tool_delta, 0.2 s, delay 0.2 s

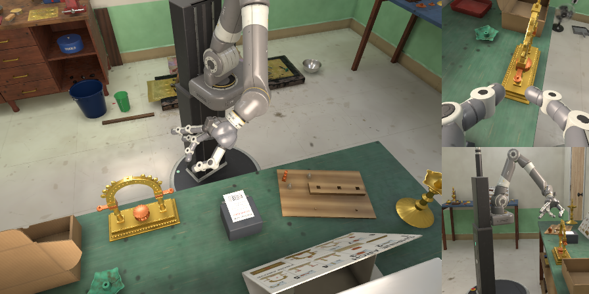R -94 713 616, -71 59 -39, -51 -4 86, 24, tips 0 -25 176, 30 125 157, 0 22 178, -30 122 160. Base. Camera 960, -1 72 69, 100 1 0

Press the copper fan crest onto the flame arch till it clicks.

R414481438515497489501t500500500i500500500m500500500r500503497
